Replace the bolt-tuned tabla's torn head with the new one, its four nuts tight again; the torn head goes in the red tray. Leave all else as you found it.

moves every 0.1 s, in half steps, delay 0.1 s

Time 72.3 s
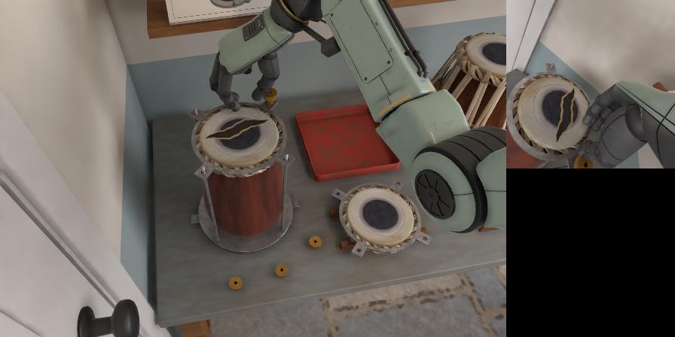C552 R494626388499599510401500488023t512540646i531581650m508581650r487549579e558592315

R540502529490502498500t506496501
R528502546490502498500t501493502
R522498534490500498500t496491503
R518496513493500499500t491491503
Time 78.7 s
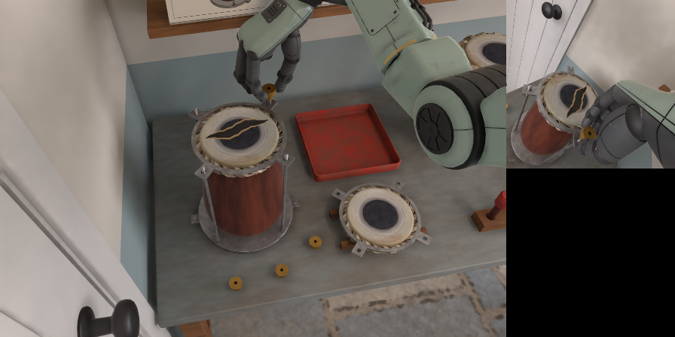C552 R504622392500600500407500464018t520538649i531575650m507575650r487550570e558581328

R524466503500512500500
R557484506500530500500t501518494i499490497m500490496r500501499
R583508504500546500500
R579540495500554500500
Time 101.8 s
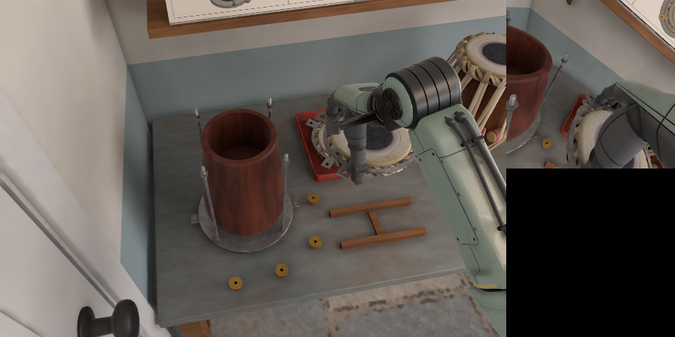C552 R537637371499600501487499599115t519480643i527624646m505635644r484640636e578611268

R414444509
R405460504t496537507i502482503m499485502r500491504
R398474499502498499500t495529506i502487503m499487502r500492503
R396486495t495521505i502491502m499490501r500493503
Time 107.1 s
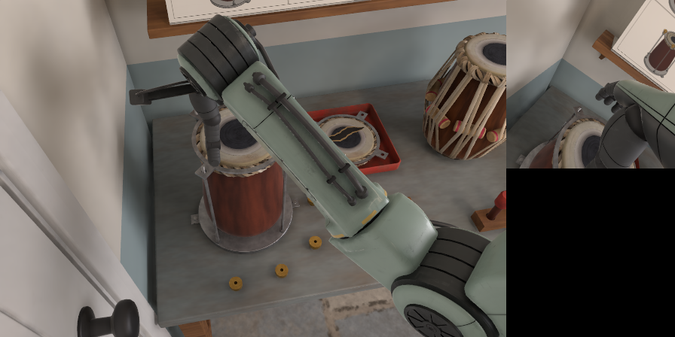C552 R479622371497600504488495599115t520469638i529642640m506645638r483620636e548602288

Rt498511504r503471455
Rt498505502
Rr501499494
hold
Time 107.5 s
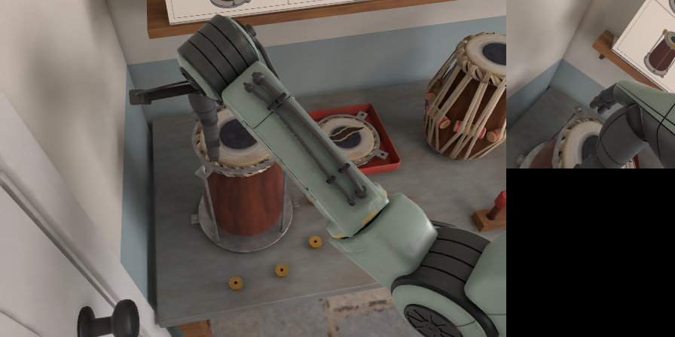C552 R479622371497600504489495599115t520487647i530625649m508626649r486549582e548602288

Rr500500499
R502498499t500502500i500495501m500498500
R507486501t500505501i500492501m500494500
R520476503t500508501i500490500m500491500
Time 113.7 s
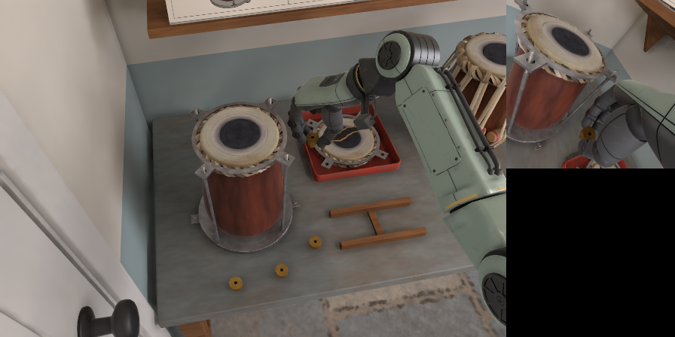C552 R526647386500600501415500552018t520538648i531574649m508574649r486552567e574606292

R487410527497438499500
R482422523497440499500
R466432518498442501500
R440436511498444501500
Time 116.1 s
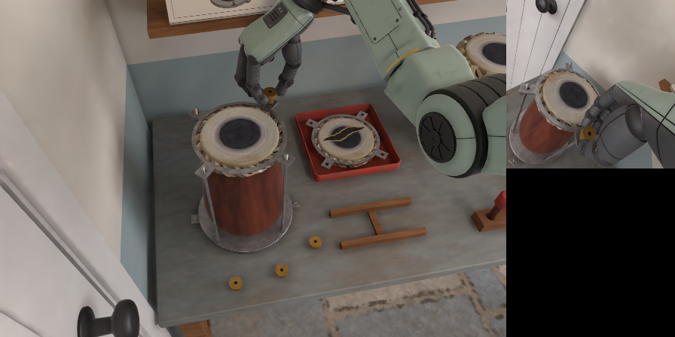C552 R505626392500600500403500474018t519538648i531574649m508574649r486552567e560584325

R501502497500582500500
R499502498500580500500
R499502498502578499500
R499502498502570499500
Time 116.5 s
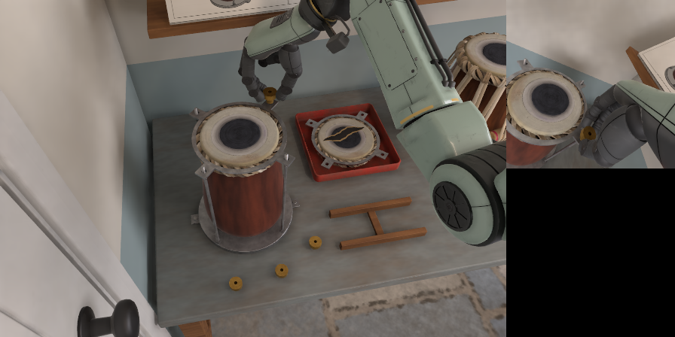C552 R505626392500600499406500534018t519537648i531574649m508574649r486552567e563596310

R499502498503540501500
R502502499500512500500
R500502500500502500500
hold
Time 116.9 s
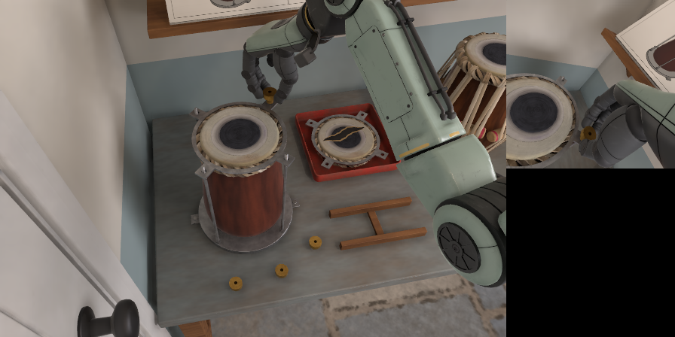C552 R505626391500600500422500562018t519538648i531574649m508575650r486552567e563600303

hold
Rt501512497i499494499m500493498
Rt500503499i500498499m500498499
Rt500499500i500501500m500501500
hold
Ri500501500m500501500
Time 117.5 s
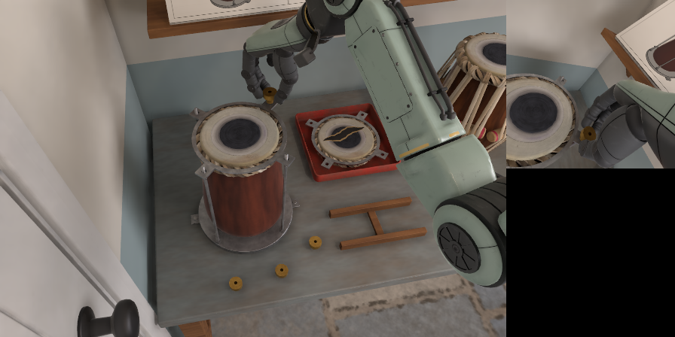C552 R505626392500600500422500562021t518536648i531575649m508576650r486552567e563600303

Rt500499500i500501500m500501500
Rt500497500i500504500m500503500
Rt500496500i500504500m500504500
Rr500500501
Rt501499500r500498506
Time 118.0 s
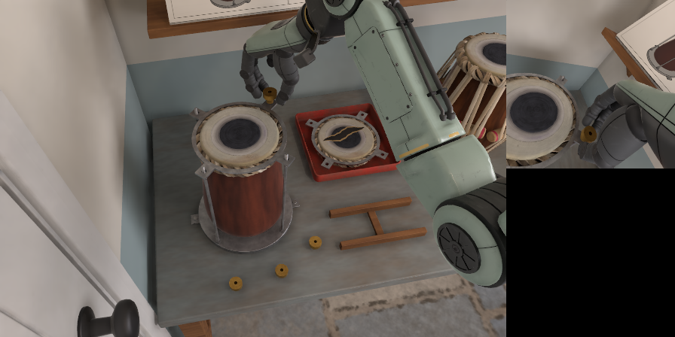C552 R505626391500600500422500562028t518532648i531579649m508580650r486552567e563600303

R500498500500492500500i500501500r500497508
R498498501499464498500t501500500r500497508
R499498503499438498500r500499506
R500498504498426501500r500500504
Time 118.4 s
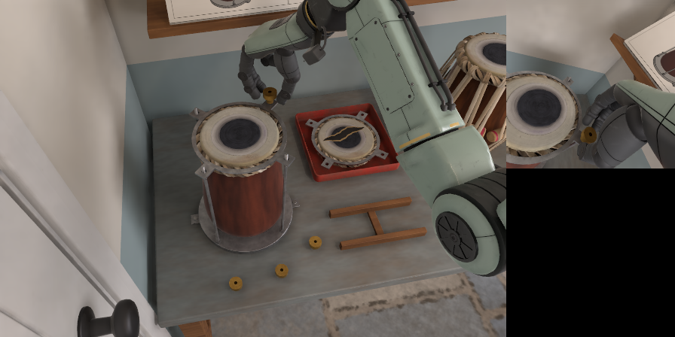C552 R504626391501600500412501547030t519532648i531580650m508581650r487548576e563598305

R501500502498422501500
R501500502500420500500
R500498500498420501500r500500501
R500496500498446501500
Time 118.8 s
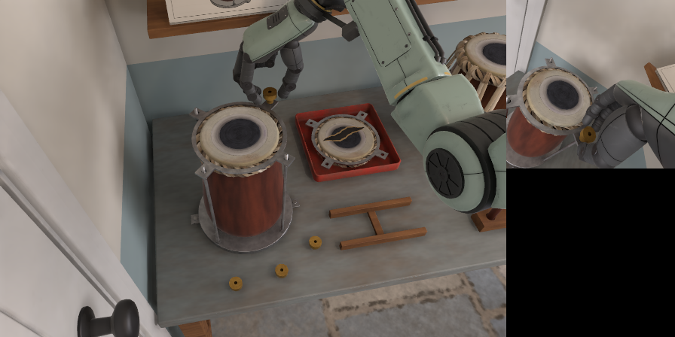C552 R504626392501600501401501488030t519532648i531580650m508581650r486549579e561589319

R500498500498480501500
hold
R502498499500500500500
hold
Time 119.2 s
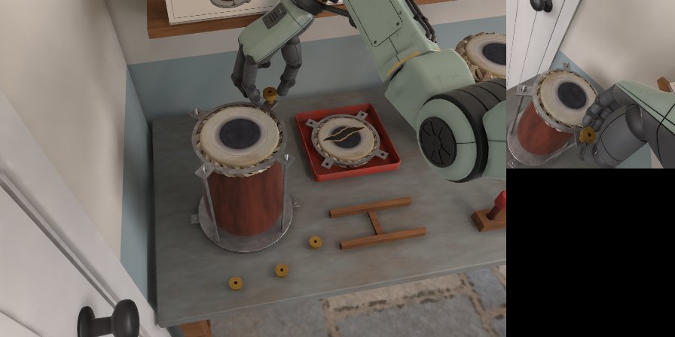C552 R504625392500600500404500472030t519532648i531580650m508581650r486548580e559584326

hold
R482502518503500501500
R462504531
R450502512504500500500t500499500
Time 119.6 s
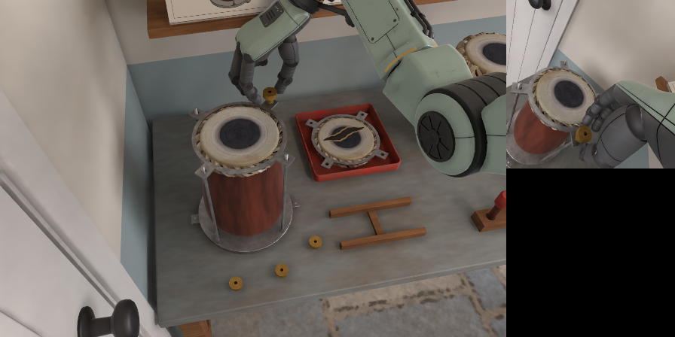C552 R502626394500600501404500472030t519531648i531580650m508581650r486548580e559582327

R453502488
R490502485505500502500
R528500492505500502500
R542500489
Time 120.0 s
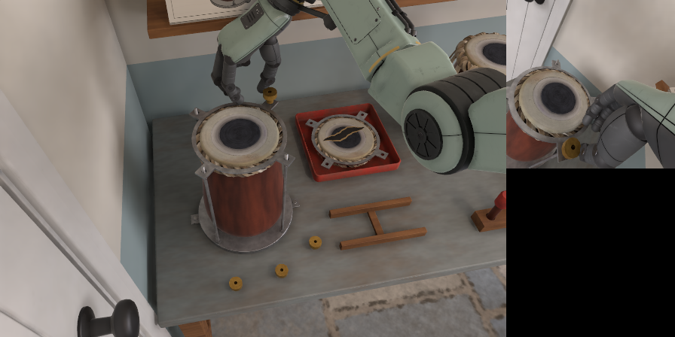C552 R496626394500600504404501471029t516533648i531580650m508581650r486548580e555581327

R537502476t505498501
R518502461500502500500t508499501
R497500456t509502501
R475500466t508506500
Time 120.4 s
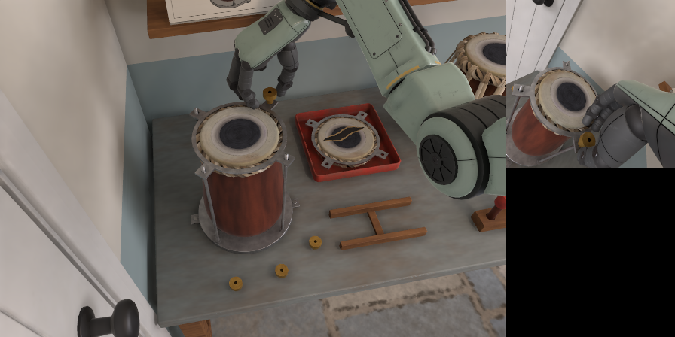C552 R502626389499600505404501472037t517524649i531580650m508581650r486548580e559587322

R462502484t505509499
R463502506t500509499
R472502524t498506499
R490500537t495503500
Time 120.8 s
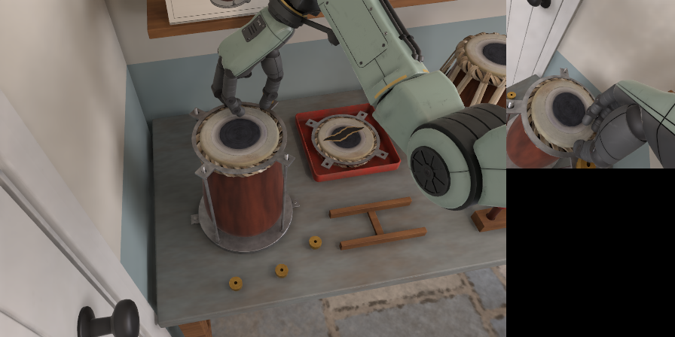C552 R496626386500600505404501472029t527533649i531580650m508581650r486548580e556587320

R505500540t493499500
R524500533t491494501
R539502518t492490501
R544502497t495486502
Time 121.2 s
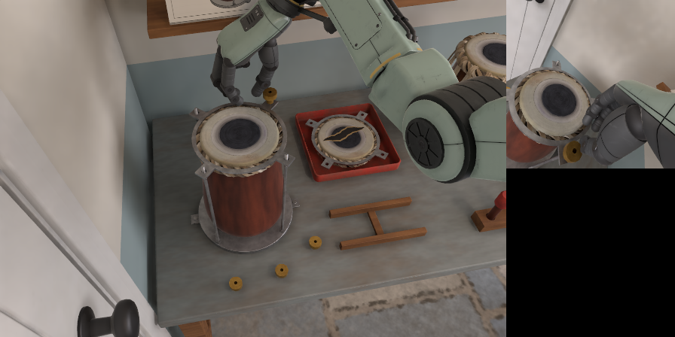C552 R495626393499600505404501472019t521543647i531580650m508581650r486548580e555582325

R537504476t500485503
R521502462t505488502
R498502458t508495501
R476502467t508501500
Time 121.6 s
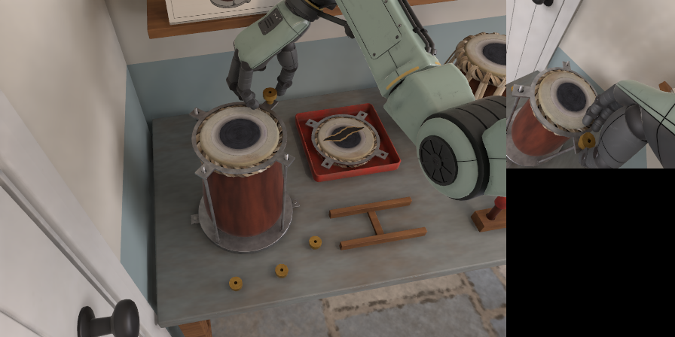C552 R502626389499600505404501472039t514523649i531580650m508581650r486548580e559587322

R465502484t506506500
R464502505t503510500
R469500523t498513499
R483500536t493512499
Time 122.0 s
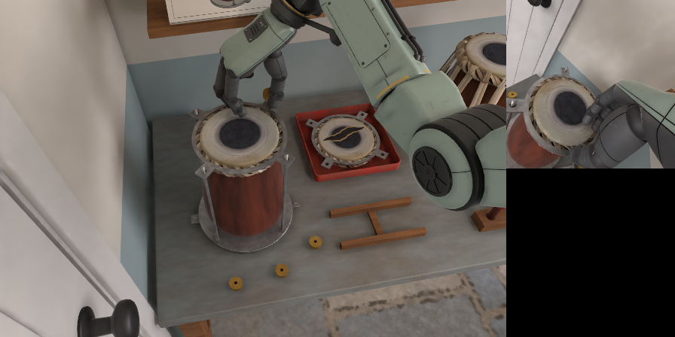C552 R496627387500600505404501473036t528525650i531580650m508581650r486548580e557588320

R502500542t490507499
R523502535t489500499
R538502521t491495500
R544502497t495491501
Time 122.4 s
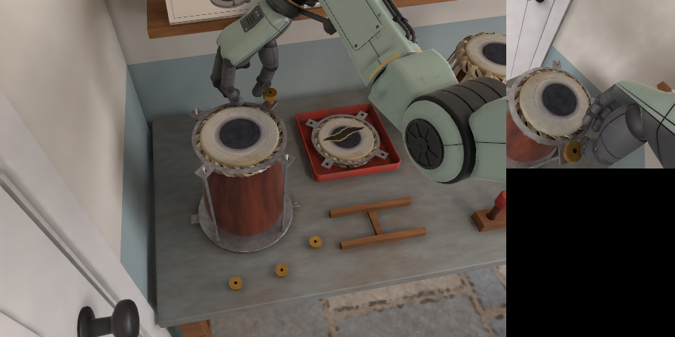C552 R496626393500600505404501472019t518542646i531580650m508581650r486548580e555583325

R537500476t499488502
R518502461t504490502
R497502456t509495502
R478502466t511501501
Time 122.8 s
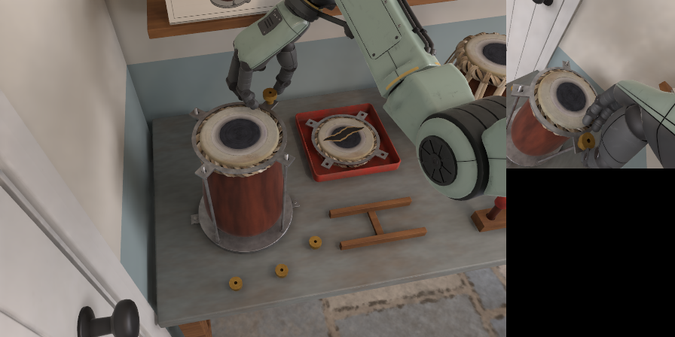C552 R502626389499600506404501472038t510524648i531580650m508581650r486548580e559587322

R464502483t510508500
R461502502t505512499
R464500521t500515498
R484500538t494512498
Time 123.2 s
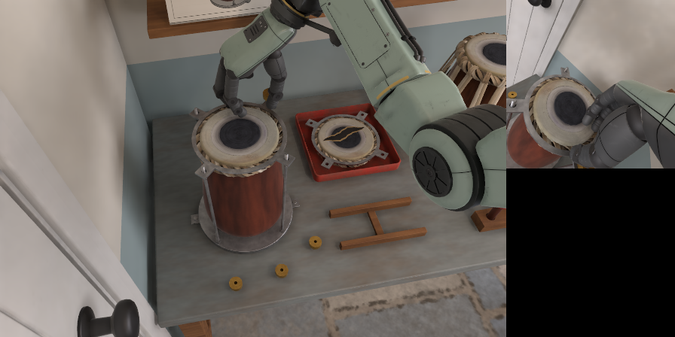C552 R495627386500600505404501473034t527528649i531580650m508581650r486548580e557588320

R506502542t493505499
R526500532498498501500t493499500
R540500515t494494501
R545502492496500500500t497490502
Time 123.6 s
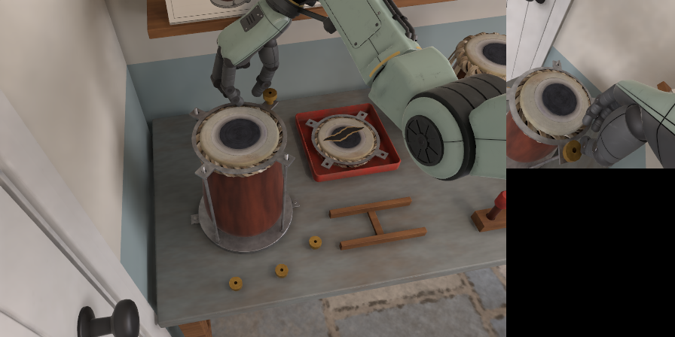C552 R496626394499600504404501472019t518543646i531580650m508581650r486548580e555582326

R547504473t500487503
R537502481495500498500t507487504
R521498493493500499500t512494502
R507494505t506499501
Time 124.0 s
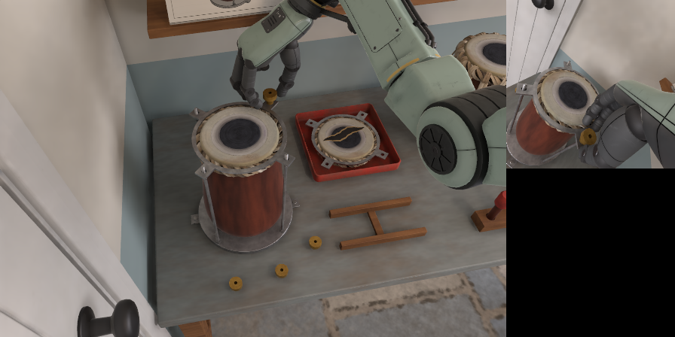C552 R504626391500600501404500472033t517529649i531580650m508581650r486548580e559585324

Rt502502499
Rt499503499
hold
Rt499501500
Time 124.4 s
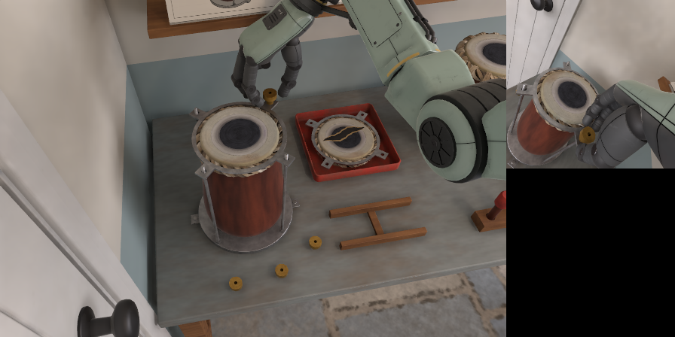C552 R504626392500600500404500472031t520530649i531580650m508581650r486548580e560584325

hold
R498502496
R485504481502500499500
R475504466504500500500
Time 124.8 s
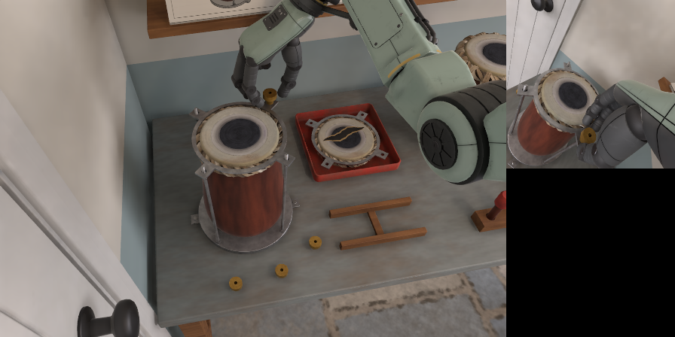C552 R504626391500600500404500472031t519531649i531580650m508581650r486548580e560584325

R467502467505500502500
R460500480t501507499
R459500503504500500500t499509499
R466502525504500500500t497509498
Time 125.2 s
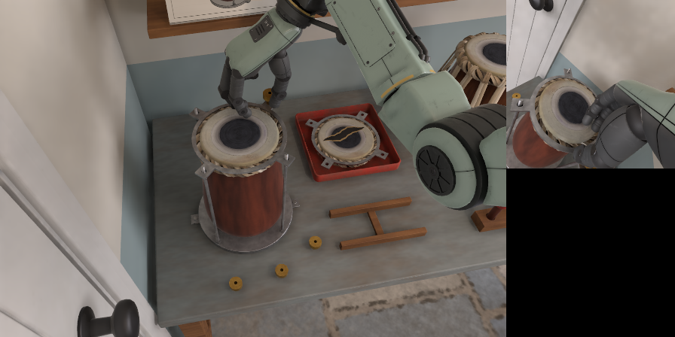C552 R499627385500600503404500472036t522525650i531580650m508581650r486548580e558588320

R485500540t494507499
R504500543t492501499
R525500534t492496501
R537502519t494492501
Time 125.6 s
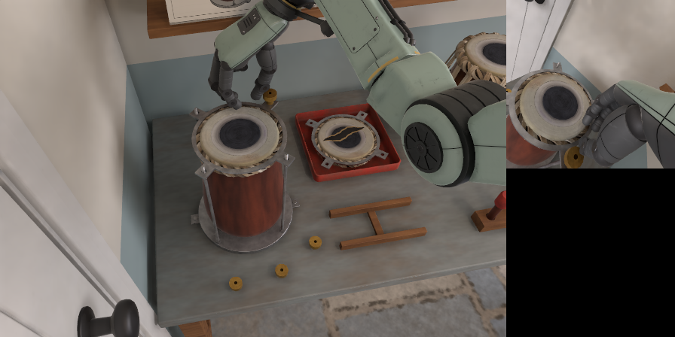C552 R494627392500600504404501472020t520542646i531580650m508581650r486548580e555583324

R539502498t498488502
R533502476t502488502
R519502463500500500500t506490502
R498502458t510496502
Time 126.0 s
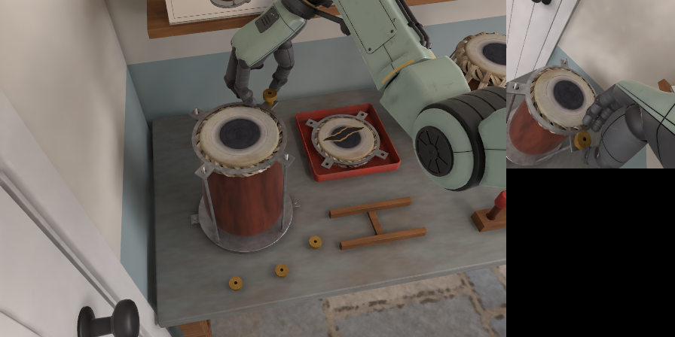C552 R501627392499600505404501472031t510530647i531580650m508581650r486548580e558585324

R478500466500500500500t510502501
R464500483t508507500
R462502504t504511499
R468502526t500512499
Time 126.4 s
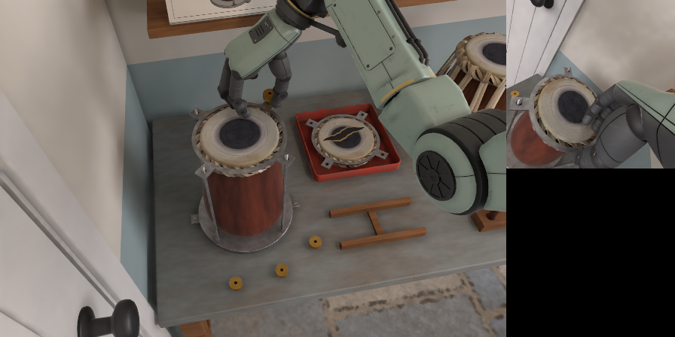C552 R497627385500600505404501472039t525523650i531580650m508581650r486548580e558589319

R486500539t495509499
R504500543t492504499
R523500535500498500500t489498500
R538502521497498499500t491492501
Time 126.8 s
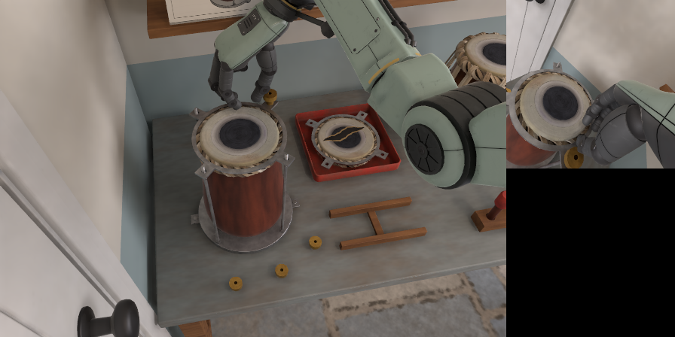C552 R494627392500600505404501472019t524543646i531580650m508581650r486548580e555583324

R547502496496500500500t494487503
R548504475496500500500t498483504
R541504483495500498500t505478505
R532504497492502497500t511476506
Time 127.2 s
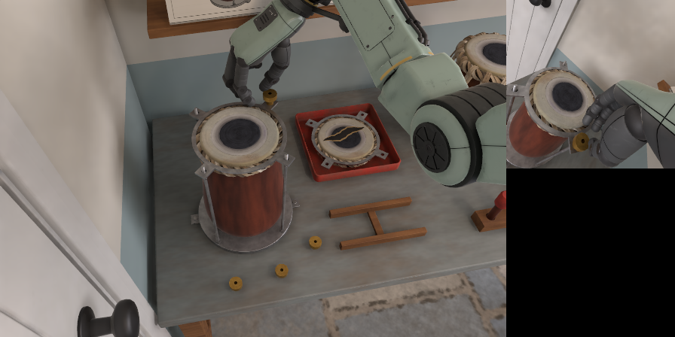C552 R501626392499600503404500471017t504545644i531580650m508581650r486548580e558584324

Rt517483504
Rt506499500
R496500502t502507499
Rt499509499
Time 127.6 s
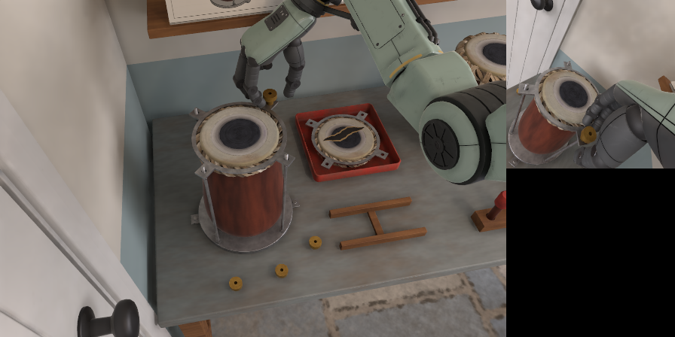C552 R505626392500600500404500472038t520524650i531580650m508581650r486548580e560584325

R500498500
hold
hold
hold
